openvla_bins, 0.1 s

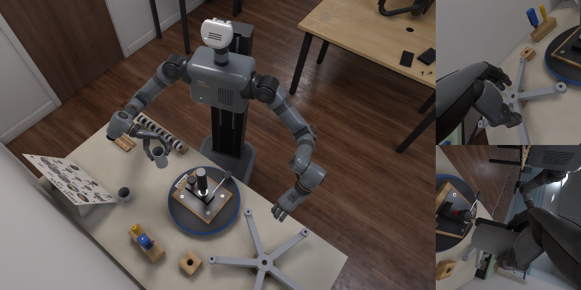R -258 45 1327, 35 94 4, 91 -35 22, 50, tips 16 13 123, 27 80 124, 6 79 125, -15 75 120. L 269 260 1248, 1 53 85, 76 -56 34, 62, tips 17 -8 123, 27 -86 124, 6 -86 125, -16 -86 121. Base. Camera 1516, -1 -54 -84

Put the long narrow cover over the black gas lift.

145 128 118 128 121 116 93 128 128 128 128 128 128 128 128 128 128 128 128 128 128 128 128 128 128 165 128 128 128 128 128 128 128 128 128 128 128 128 128 128 128
